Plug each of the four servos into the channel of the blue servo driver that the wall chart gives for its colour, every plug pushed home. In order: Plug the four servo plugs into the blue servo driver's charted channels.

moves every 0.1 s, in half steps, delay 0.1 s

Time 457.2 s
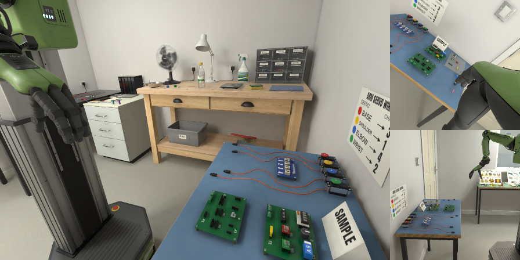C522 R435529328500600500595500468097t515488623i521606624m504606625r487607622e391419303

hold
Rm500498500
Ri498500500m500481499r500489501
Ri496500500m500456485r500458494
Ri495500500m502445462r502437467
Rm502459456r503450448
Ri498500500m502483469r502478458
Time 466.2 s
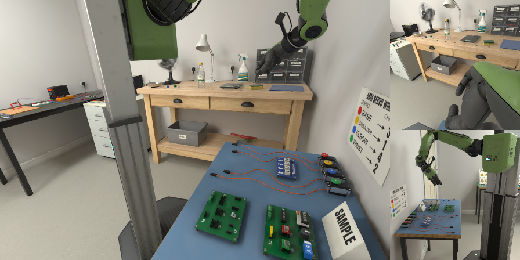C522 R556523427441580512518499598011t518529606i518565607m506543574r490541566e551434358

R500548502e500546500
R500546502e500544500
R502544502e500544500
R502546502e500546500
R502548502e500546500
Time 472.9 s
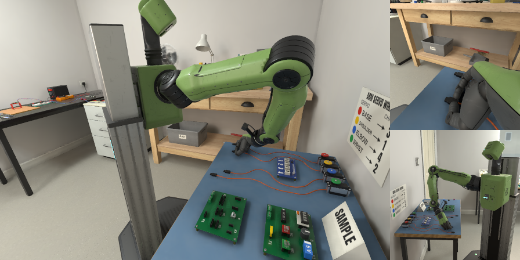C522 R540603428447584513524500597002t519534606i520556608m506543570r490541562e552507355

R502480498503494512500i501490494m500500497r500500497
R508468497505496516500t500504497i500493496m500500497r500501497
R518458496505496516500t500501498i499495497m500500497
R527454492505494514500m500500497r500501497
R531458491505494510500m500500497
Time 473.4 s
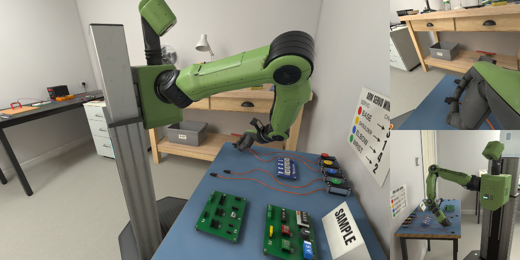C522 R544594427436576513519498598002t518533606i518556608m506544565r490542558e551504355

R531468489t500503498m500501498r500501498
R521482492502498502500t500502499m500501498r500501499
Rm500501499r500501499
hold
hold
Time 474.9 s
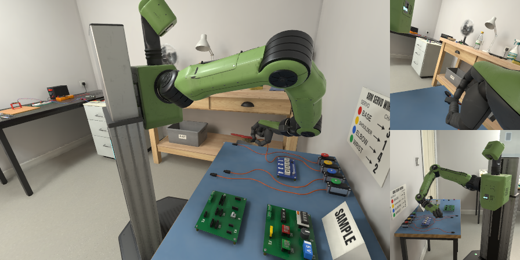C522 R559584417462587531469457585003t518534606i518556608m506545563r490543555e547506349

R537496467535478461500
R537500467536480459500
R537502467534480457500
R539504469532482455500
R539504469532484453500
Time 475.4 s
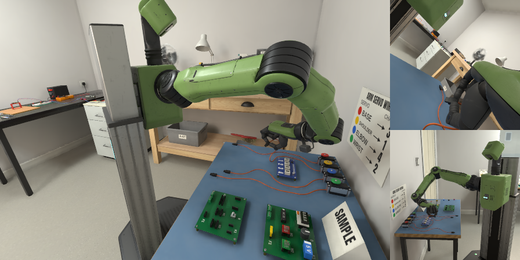C522 R570584409489583554437452561003t518534606i518557608m506545563r490543555e545510345

R541508471530486450500
R541510471527488448500
R542514474523488446500
R542516478521490446500
R533516485514494455500
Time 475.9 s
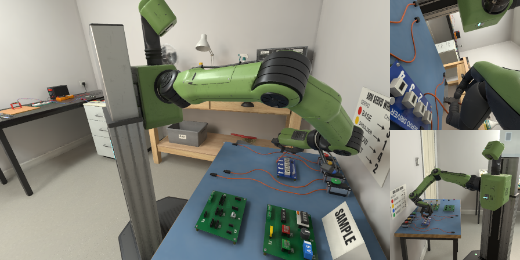C522 R582586402518566573413477543003t518534606i518557608m506545563r490543555e543515343

R523514492507498470500
R512508497503500484500
R504504500501500494500
hold
hold
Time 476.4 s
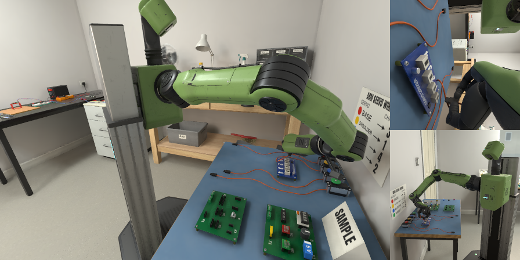C522 R586588401526560575410488541003t518534606i518557608m506545563r490543555e542516342

R497506506498500500500
R493514511498500498500
R495518510496502496500
R498516504
R500512500
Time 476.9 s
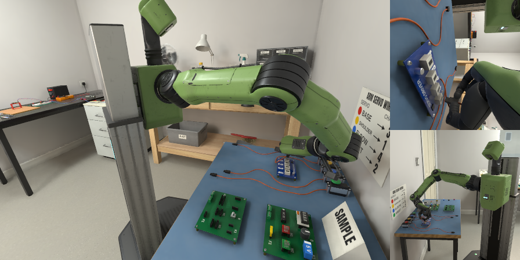C522 R585591403528561574410491542003t518534606i518557608m506545563r490543555e543516342

R498508500498500498500
R500504502
R500502504
R500502500
R500502496
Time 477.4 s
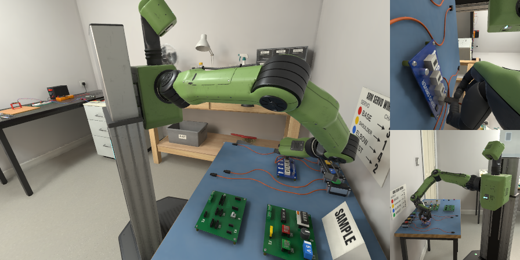C522 R585592403529561574410492542002t518534606i518557608m506545563r490543555e543516343

hold
R500502502
hold
hold
hold
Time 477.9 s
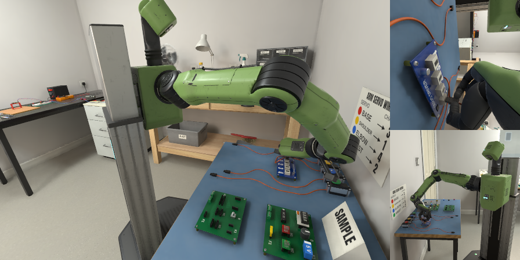C522 R585593403529561573410492542003t518534606i518557608m506545563r490543555e543516343

Rt501506497i502491495m500500501r500500501
R498502500t501509495i503488493
Rt501508495i502489493
R498502498t501510494i503487492
R498504498t501512493i503485490m500500499
R498506498t502514492i504483489r500500499
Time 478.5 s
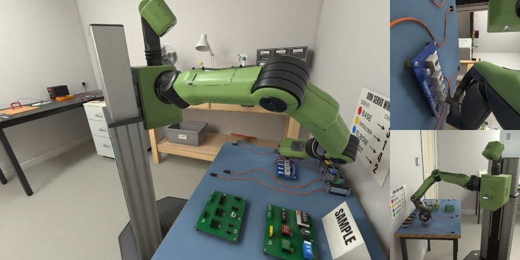C522 R585593403529561574410492542002t518534606i518557608m506545563r490543556e543516343

R498506498t502516490i504482487
R498506498t502518488i504480485
R498508498498500500500
R498510500
R498510500
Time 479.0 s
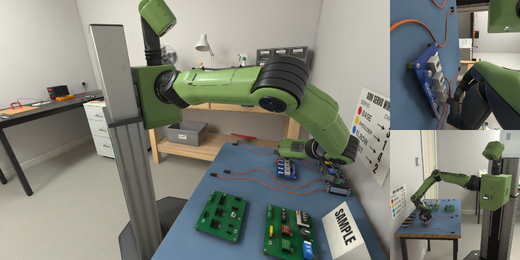C522 R584593402529562573409493542002t517534606i519557608m506545563r490543555e543516343

R496510500500502498500
R496510500t504521487i504478485
R498512500
hold
Ri505477483
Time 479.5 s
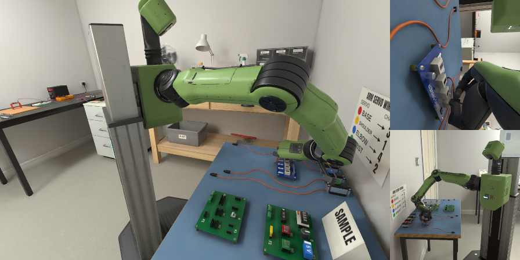C522 R584595402530561573410493542001t515535606i519557609m506545563r490543555e543517343

R500504500498500500500
hold
hold
R498506500
hold
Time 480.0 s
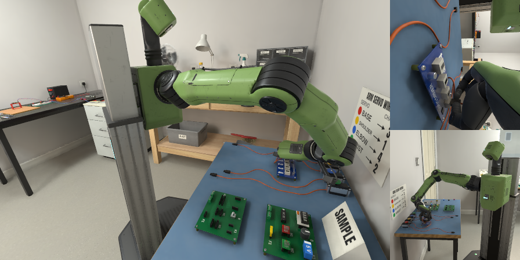C522 R584595402529562573409494542001t515535606i518557609m506545563r490543555e543517343

hold
R498506500
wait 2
Rt506520488i505479485m500500501r500500501
R500502500t504511494i502488492m500499505r500498505
Rt503501499i500500497m500498508r500497507
Rt502497501i497506499m500500506r500499505
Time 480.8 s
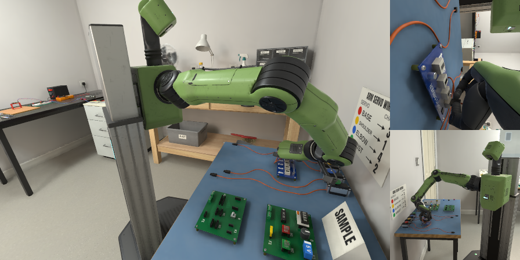C522 R584595402529562573410494542000t516535606i524556609m506544566r490542559e543516343

R498506498i493507499m500500506r500500506
R498500500502500500500t502496501m500500505r500500504
Rt501498500m500500502
Ri500500501m500500501
Rt500501500
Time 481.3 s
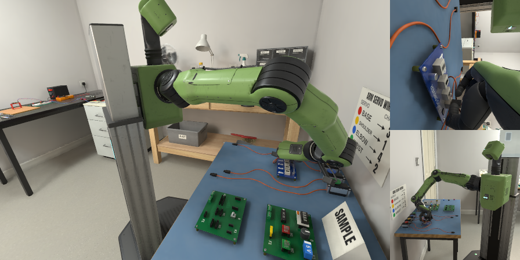C522 R584595402530562573410493542008t518531607i518563608m506543573r490541566e543517343

Rt500498500i500502500m500500501
R498494496497496506500
R495486490495492514500
R487474485492488523500
R481466484491486531500
R468464495488494541500
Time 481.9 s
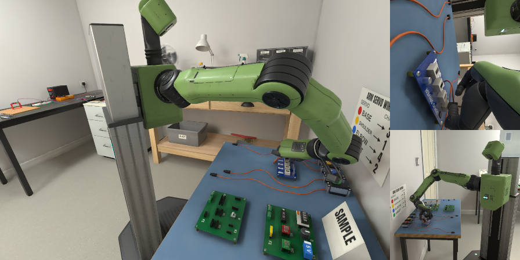C522 R582592399517568572409484537010t518529607i518565608m506543574r490541566e546513346

R459470509482502551500
R452478520475504554500
R452484526471506552500
R451490530468508547500
R453494532466510545500
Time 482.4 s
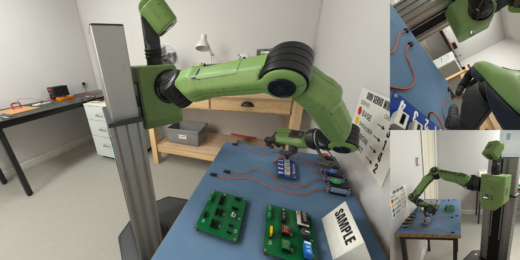C522 R569586403485581556424454546010t518529607i518565608m506543574r490541566e549509350

R451498534462510541500
R451500534461510539500
R451504536459512535500
R453506536459514533500
R453508536457516528500
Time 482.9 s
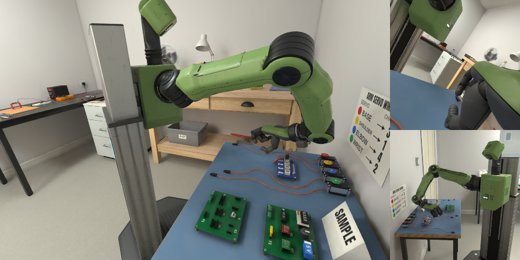C522 R555586411458587528448452571010t518529607i518565608m506543574r490541566e552504356

R453510536458516526500
R453514536456518522500
R453516534456522520500
R453520532456526516500
R455524528459526513500
